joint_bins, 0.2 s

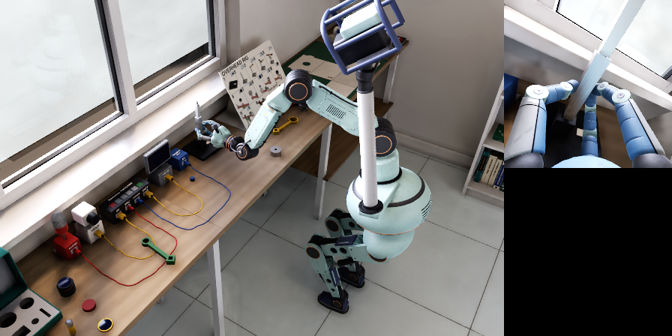R joints -29 43 100 -146 71 -107, 658 235 119, 100 -7 2, -7 -100 -4, 10, tips 0 -24 145, 8 5 146, 0 5 143. Torso joints 145. Base. Camera -505 1546 1309, 44 -64 -63, -83 -57 0

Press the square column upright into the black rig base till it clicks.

128 128 128 128 128 129 94 128 128 128 128 128 128 128 128 128 128 128 128 128
